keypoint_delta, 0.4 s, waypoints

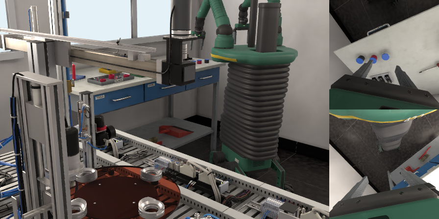R 602 357 2974, 0 100 0, -94 0 -35, 110. L 261 424 3123, -8 94 34, -98 0 -22, 77. Base. Camera 569, 0 29 96, 100 0 0

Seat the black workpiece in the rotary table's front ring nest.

R501500500499500500499500500 L578560551511473565493473543 B500500500
